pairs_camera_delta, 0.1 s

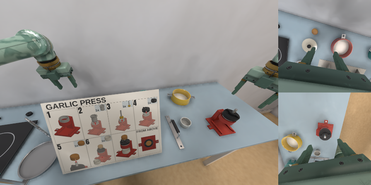R 459 24 406, -1 75 67, 51 58 -64, 82. L -369 -35 495, -4 65 76, 98 -14 17, 60. Base. Head 4 41. Camera 509, 0 -75 -66

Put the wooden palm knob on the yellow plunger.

R: position x=+0 y=+1 z=+0 | L: position x=-33 y=+19 z=+40 rotation rx=+1.5 ry=-6.5 rz=-4.7 | base forward=+0 left=+0 turn_left=+0.0
